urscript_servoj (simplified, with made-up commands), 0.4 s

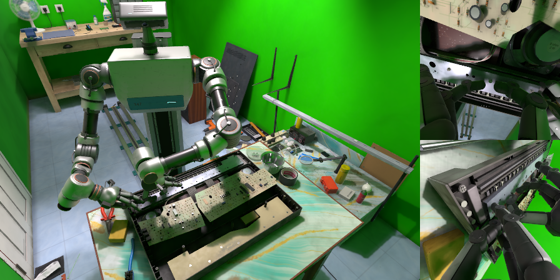R joints 16 16 -8 90 -111 91 94, 514 -107 64, 3 78 -62, -19 61 76, 0, tips 0 25 136, 23 10 156, 0 33 156, -23 9 155. L joints 73 9 -92 81 -104 89 16, 472 -12 59, -6 9 -99, 53 -84 -11, 13, tips 0 16 129, 23 -103 129, 0 -15 131, -23 -102 129. Torso joints 650. Base. Camera 1162 116 882, -79 11 -61, 13 99 0
right: servoj([0.2774, 0.2841, -0.1342, 1.5644, -1.9411, 1.5891, 1.6388])
right: rq_move(255)
right: set_thumb([0.000, 0.025, 0.136])
right: set_index([0.023, 0.010, 0.156])
right: set_middle([0.000, 0.033, 0.156])
right: set_ring([-0.023, 0.009, 0.155])
left: servoj([1.2751, 0.1583, -1.6125, 1.4142, -1.8152, 1.5492, 0.2709])
left: rq_move(229)
left: set_thumb([0.000, 0.016, 0.129])
left: set_index([0.023, -0.103, 0.129])
left: set_middle([0.000, -0.015, 0.131])
left: set_ring([-0.023, -0.102, 0.129])
set_torso([0.650])
set_base([0.000, 0.000, 0.0000])

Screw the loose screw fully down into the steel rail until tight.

right: servoj([0.2712, 0.2830, -0.1401, 1.5645, -1.9514, 1.5807, 1.6280])
right: set_thumb([0.000, 0.030, 0.131])
right: set_index([0.023, -0.006, 0.151])
right: set_middle([0.000, 0.022, 0.156])
left: servoj([1.2175, 0.1962, -1.5229, 1.4025, -1.8033, 1.5535, 1.0234])
left: rq_move(226)
set_base([0.000, 0.000, 0.0001])
